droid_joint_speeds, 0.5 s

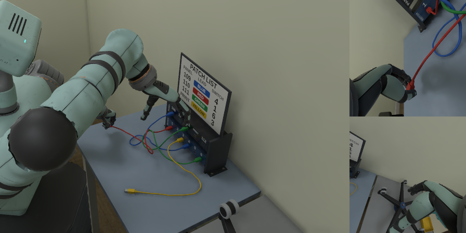R joints 138 48 -88 103 -109 98 -126, 405 0 1309, 0 0 -100, 100 0 0, 81, tips 13 -10 103, 18 89 104, 3 90 105. L joints -46 49 10 128 32 -91 106, 145 525 833, -16 10 -98, -46 -89 -1, 11, tips 13 -29 104, 19 -52 105, 5 -51 105. Torso joints 307. Base. Camera 420 -664 1824, 1 80 -61, 100 4 8

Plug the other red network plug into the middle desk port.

[0.00, 0.00, 0.00, 0.00, 0.00, 0.00, 0.00, 0.00, 0.000, 0.000, 0.000, 0.000, 0.000, 0.000, 0.000, 0.000, 0.000, -0.36, 0.14, 0.59, 0.40, 0.42, 0.02, -0.33, 1.00, 0.000, -0.008, -0.004, 0.000, 0.004, -0.001, 0.000, 0.004, -0.002, 0.001, 0.000, 0.000, 0.000]
